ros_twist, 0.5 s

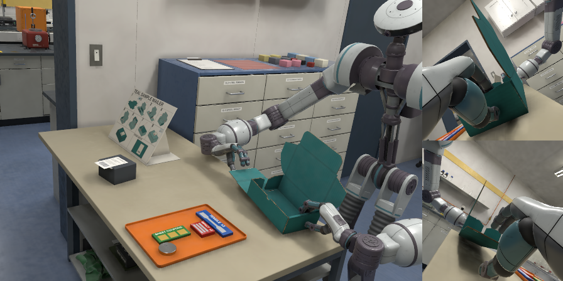R 588 -235 74, 2 84 -54, 2 54 84, 80, tips 21 8 153, 30 108 155, 5 109 154. L 579 178 53, 8 -83 -55, -5 55 -84, 19, tips 20 -40 152, 28 -78 154, 5 -80 153. Base. Camera 1571 1039 759, -51 -79 -33, -85 51 9

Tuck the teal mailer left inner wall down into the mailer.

right_twist: {linear: {x: 0.000, y: 0.001, z: -0.012}, angular: {x: 0.00, y: 0.00, z: 0.00}}
right_gripper: {position: 0.080}
right_thumb: {thumb_x: 0.000, thumb_y: 0.000, thumb_z: 0.000}
right_index: {index_x: 0.000, index_y: 0.000, index_z: 0.000}
right_middle: {middle_x: 0.000, middle_y: 0.000, middle_z: 0.000}
left_twist: {linear: {x: -0.001, y: 0.003, z: 0.001}, angular: {x: -0.07, y: -0.01, z: 0.00}}
left_gripper: {position: 0.003}
left_thumb: {thumb_x: 0.002, thumb_y: -0.004, thumb_z: -0.001}
left_index: {index_x: 0.000, index_y: 0.002, index_z: -0.001}
left_middle: {middle_x: 0.000, middle_y: 0.003, middle_z: 0.001}
cmd_vel: {linear: {x: 0.000, y: 0.000}, angular: {z: 0.000}}
